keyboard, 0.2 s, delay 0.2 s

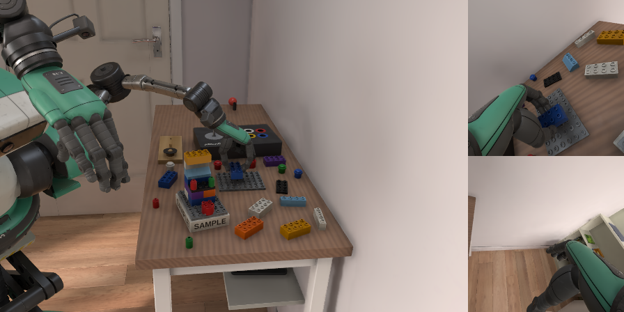R -192 251 489, 0 100 0, 85 0 -53, 96, tips 15 -12 123, 21 106 124, 4 106 125, -13 107 122, -28 104 102. L 24 487 965, 0 100 -1, -99 0 -11, 26, tips 15 -25 124, 23 -66 125, 6 -66 125, -10 -42 56, -22 -42 51. Base. Camera 537, 2 43 90, 100 -4 0

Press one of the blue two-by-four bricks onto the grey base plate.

L> d2 w1 x15
